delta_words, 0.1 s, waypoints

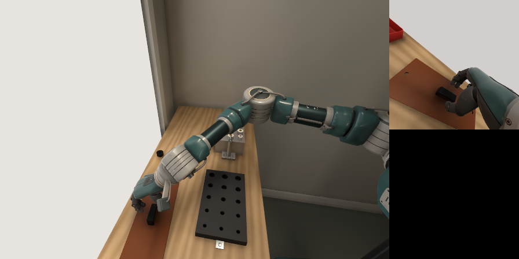R -144 532 320, 1 100 0, -99 1 12, 44, tips 15 17 124, 24 76 125, 6 76 126, -10 41 66, -22 39 59. Base. Camera 1439, -1 59 81, 100 1 0

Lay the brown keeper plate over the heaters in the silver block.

R right 1 down 4 close 6t500505500i499495500m500495500r500500500l501500500 B500500500
